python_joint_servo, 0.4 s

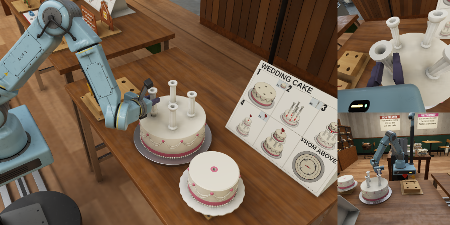R joints 18 42 -33 119 84 99 1, 558 -242 188, 90 32 -29, 33 -94 1, 21. Torso joints 452. Camera 114 -970 854, 43 63 -65, 82 -57 -1
arm.servo_j([0.312, 0.733, -0.585, 2.071, 1.469, 1.720, 0.020])
arm.gripper.move(0.021)
torso.move(0.452)

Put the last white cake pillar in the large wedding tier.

arm.servo_j([0.325, 0.763, -0.567, 2.074, 1.479, 1.735, -0.018])
arm.gripper.move(0.000)
